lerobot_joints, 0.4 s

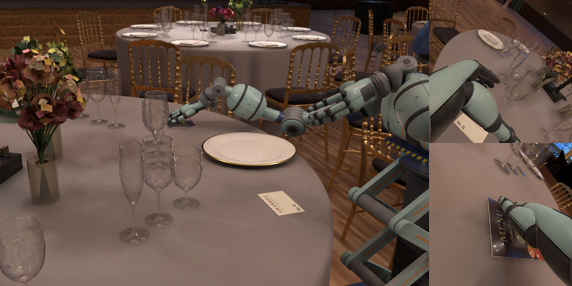R joints 50 41 0 65 15 -78 7, 638 -631 738, 1 -16 -99, 86 -50 9, 29, tips 55 104 74, 27 143 98, 4 153 102, -18 143 99. L joints 85 36 -46 130 46 -103 140, 521 88 1030, 57 -70 -43, -73 -67 13, 96, tips 15 12 123, 21 -106 124, 4 -106 125, -13 -107 122. Torso joints 151. Camera 1178 1093 1344, -33 -88 -34, -94 35 2
{"right_j1.pos": 50.1, "right_j2.pos": 41.1, "right_j3.pos": 0.2, "right_j4.pos": 65.2, "right_j5.pos": 14.9, "right_j6.pos": -78.4, "right_j7.pos": 7.2, "right_grip.pos": 30, "right_thumb_x.pos": 55.1, "right_thumb_y.pos": 103.8, "right_thumb_z.pos": 74.3, "right_index_x.pos": 27.0, "right_index_y.pos": 142.8, "right_index_z.pos": 98.0, "right_middle_x.pos": 4.3, "right_middle_y.pos": 153.2, "right_middle_z.pos": 102.2, "right_ring_x.pos": -17.6, "right_ring_y.pos": 143.2, "right_ring_z.pos": 99.2, "left_j1.pos": 84.5, "left_j2.pos": 36.2, "left_j3.pos": -46.0, "left_j4.pos": 130.5, "left_j5.pos": 45.9, "left_j6.pos": -103.3, "left_j7.pos": 139.6, "left_grip.pos": 100, "left_thumb_x.pos": 15.0, "left_thumb_y.pos": 12.0, "left_thumb_z.pos": 123.1, "left_index_x.pos": 21.1, "left_index_y.pos": -105.6, "left_index_z.pos": 124.2, "left_middle_x.pos": 4.0, "left_middle_y.pos": -106.2, "left_middle_z.pos": 125.3, "left_ring_x.pos": -12.6, "left_ring_y.pos": -106.9, "left_ring_z.pos": 121.5, "t1.pos": 150.8}

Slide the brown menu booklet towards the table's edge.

{"right_j1.pos": 46.4, "right_j2.pos": 43.1, "right_j3.pos": 2.7, "right_j4.pos": 69.6, "right_j5.pos": 17.0, "right_j6.pos": -81.9, "right_j7.pos": 7.2, "right_grip.pos": 28, "right_thumb_x.pos": 54.9, "right_thumb_y.pos": 103.9, "right_thumb_z.pos": 74.3, "right_index_x.pos": 25.6, "right_index_y.pos": 142.8, "right_index_z.pos": 95.6, "right_middle_x.pos": 2.7, "right_middle_y.pos": 148.9, "right_middle_z.pos": 106.8, "right_ring_x.pos": -17.6, "right_ring_y.pos": 144.3, "right_ring_z.pos": 98.1, "left_j1.pos": 84.6, "left_j2.pos": 36.2, "left_j3.pos": -46.0, "left_j4.pos": 130.4, "left_j5.pos": 45.8, "left_j6.pos": -103.3, "left_j7.pos": 139.6, "left_grip.pos": 100, "left_thumb_x.pos": 15.0, "left_thumb_y.pos": 11.9, "left_thumb_z.pos": 123.1, "left_index_x.pos": 21.1, "left_index_y.pos": -105.6, "left_index_z.pos": 124.2, "left_middle_x.pos": 4.0, "left_middle_y.pos": -106.2, "left_middle_z.pos": 125.3, "left_ring_x.pos": -12.6, "left_ring_y.pos": -106.9, "left_ring_z.pos": 121.5, "t1.pos": 150.7}
